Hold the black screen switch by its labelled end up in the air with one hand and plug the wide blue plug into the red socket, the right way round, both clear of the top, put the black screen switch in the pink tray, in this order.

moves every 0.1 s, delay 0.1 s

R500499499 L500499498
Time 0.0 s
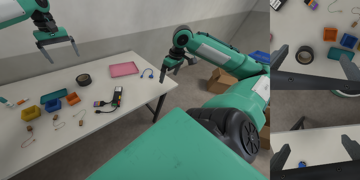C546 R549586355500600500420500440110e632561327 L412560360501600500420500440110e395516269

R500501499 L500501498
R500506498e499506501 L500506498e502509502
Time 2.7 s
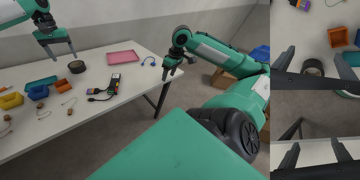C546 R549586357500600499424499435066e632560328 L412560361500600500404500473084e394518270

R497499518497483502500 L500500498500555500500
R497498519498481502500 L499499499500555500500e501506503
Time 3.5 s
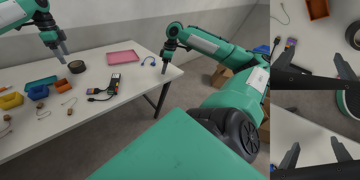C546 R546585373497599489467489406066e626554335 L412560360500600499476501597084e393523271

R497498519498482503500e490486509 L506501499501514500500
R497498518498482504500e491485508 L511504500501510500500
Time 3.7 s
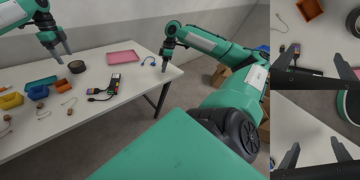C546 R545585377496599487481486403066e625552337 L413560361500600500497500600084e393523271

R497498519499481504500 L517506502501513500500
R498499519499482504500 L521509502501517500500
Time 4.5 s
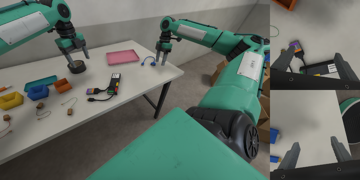C546 R543585394493597477536481409066e615540345 L429567364500600504544497590084e397527275

R498498519499482506500 L524510503502520500500
R497497519499482506500 L524509503502520501500
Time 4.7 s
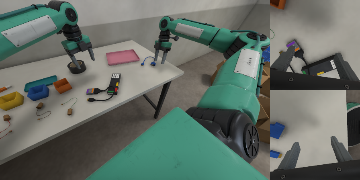C546 R542586399493597475549482415066e612537347 L435569365500600505558496582084e399528277

R497498518499482505500e479484511 L523510503502520501500
R497498519499483506500 L524510503502520501500
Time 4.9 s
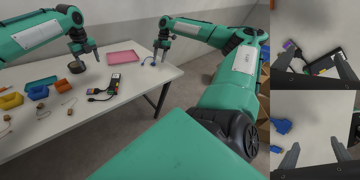C546 R541585404492596472564483425066e606533350 L441572366500600507572495569084e402530279

R497497519499483506500e477487511 L524510502502519501500
R497500518499483506500e475488512 L525509503502519502500
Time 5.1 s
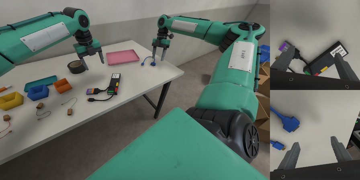C546 R540585408491595470571485431066e604531351 L445574367501600508579495561084e403531280

R497502517500483507500e475489512 L524509503502519502500
R498507518500483507500e474493513 L523509503502519502500
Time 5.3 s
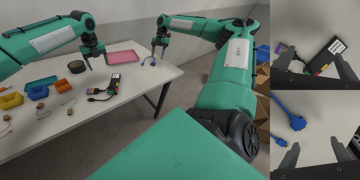C546 R540585412491594468580488441066e599528353 L451576368500600509587495549084e405532282

R498511518500483507500e473499515 L523510502501519502500
R497513516499485506500e473502514 L521513502501517502500
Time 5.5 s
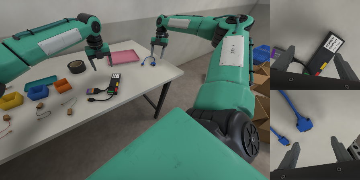C546 R539587416490593466587492452066e594527355 L456578369500599510593496536084e408533283

R498512513500488505500e475501513 L520518502502516502500
R498508509500491504500 L518522502502515501500
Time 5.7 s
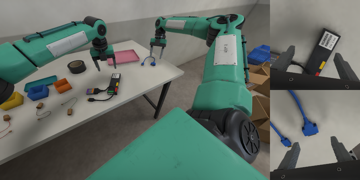C546 R539590420489592463593496462066e589527358 L460581369500599511597498523084e410535285

R499504505500494503500 L517524501501514501500
R500502501 L513519501501510501500
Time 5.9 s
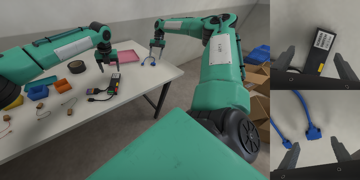C546 R538592422489592462595499469066e586527359 L464586370500599512599499512084e412537286

L508512500501506501500e507506504
L504505499501503500500e504502502
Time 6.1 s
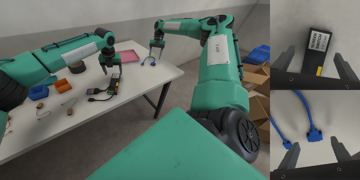C546 R538593423489592462596500471066e585528360 L467591371500599512600499503084e414540287

hold
L499499498500500500500
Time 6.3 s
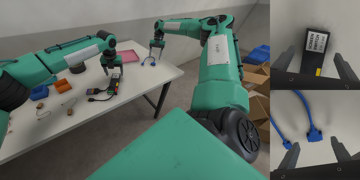C546 R538593423489592462596500471066e585528360 L468593371500599513600500501084e414540287

hold
hold
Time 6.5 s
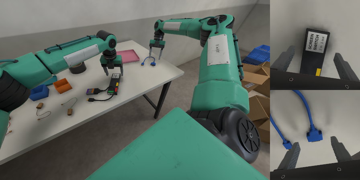C546 R538593423489592462596500471066e585528360 L468593371500599513600500501084e414540287

L500499499
R499498498
R499497497
hold
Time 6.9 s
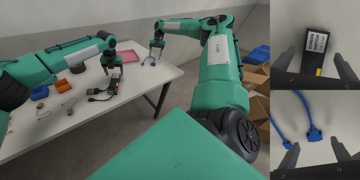C546 R538593423489592462596500471066e585528360 L468593371500599513600500501084e414540287

hold
hold
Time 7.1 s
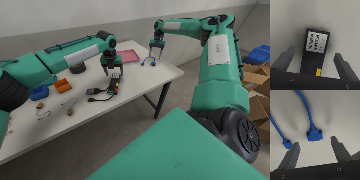C546 R538593422489592462596500471066e585527360 L468593371500599513600500501084e414540287

R499503496 L500504500
R498509493501500500500 L500510501
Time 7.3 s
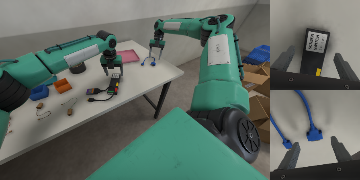C546 R538593422489592462596500471066e585527360 L468593371500599513600500501084e414540287

R497516492 L500517502500501500500
R497520491 L500520503
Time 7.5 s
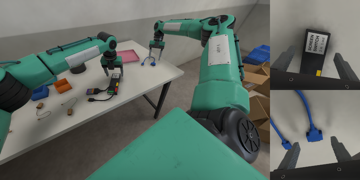C546 R538595421489592462596500471066e586528360 L468595371500599513600500501084e415542288

R498518492 L500518502
R499513494 L500513501
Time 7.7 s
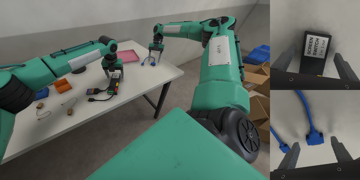C546 R537599420489592463596500471066e587529359 L468599372500599513600500500084e415544288

R499506497 L500506499
R500501498
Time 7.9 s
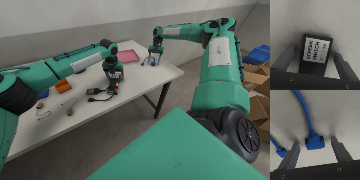C546 R537603419489592463596500471066e588530359 L468603373500599513600500500084e415546289

L500499498501500500500
R500498499500500500460 L500499499501500500460
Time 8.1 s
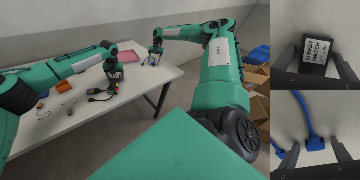C546 R537603419489592463596500471066e588530359 L469603373500599513600500500084e415547289

R500498499500500499460 L499499499500500500460
R500499498500500499460 L499499499500500500460
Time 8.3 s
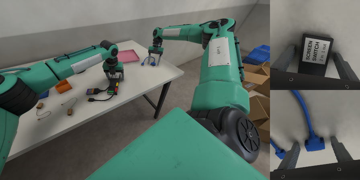C546 R537603419489592463596500471066e588530360 L469603373500599513600500500076e415547289

R500499498501500500500 L500499499500500500460
L500499499500500500490
